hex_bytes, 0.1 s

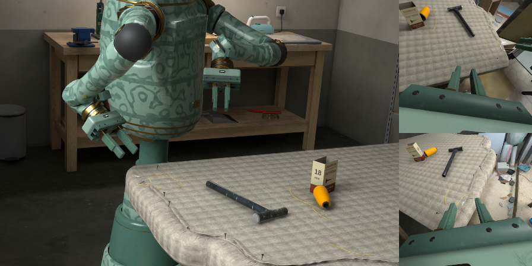R -162 557 1675, 68 56 -47, -56 -1 -83, 44. L 90 477 1896, 0 69 -72, -100 1 1, 22. Camera 705, 2 28 96, 100 -6 0

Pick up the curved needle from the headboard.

7E17CC8068187FC8029A37F57FD8277F97ED7E6CC8
